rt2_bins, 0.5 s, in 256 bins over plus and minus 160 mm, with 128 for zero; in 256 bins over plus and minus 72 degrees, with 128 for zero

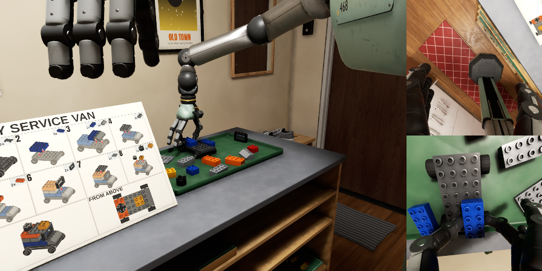R 517 -571 58, 2 2 -100, 72 69 3, 29, tips 0 -25 144, 23 78 145, 0 22 146, -23 78 144. L 438 209 396, 0 0 -100, 0 -100 0, 126, tips 0 76 145, 23 -74 147, 0 -74 147, -23 -74 147. Base. Camera 339 474 397, 11 -95 -29, -99 -10 -4

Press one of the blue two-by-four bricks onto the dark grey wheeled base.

0 123 122 154 128 128 153 137 128 114 129 128 144 118 128 142 129 128 143 120 128 128 128 128 128 128 0 128 128 128 128 128 128 128 128 128 128 128 128 128 128 128
